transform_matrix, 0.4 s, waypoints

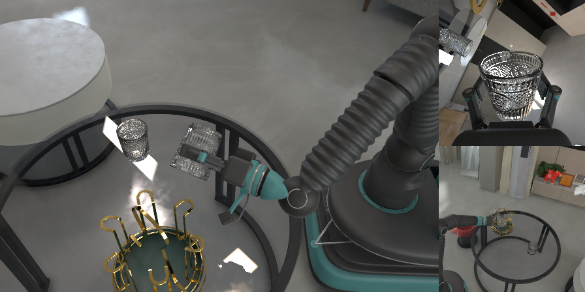R 632 202 245, 92 -40 4, 20 53 83, 78. Camera 562 736 855, 1 -68 -74, -100 -3 1
matrix: 0.345 0.196 0.918 0.632 0.750 0.530 -0.395 0.202 -0.564 0.825 0.036 0.245; gripper: 0.078

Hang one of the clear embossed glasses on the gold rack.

matrix: 0.120 0.252 0.960 0.627 0.341 0.898 -0.278 0.296 -0.932 0.361 0.022 0.254; gripper: 0.061
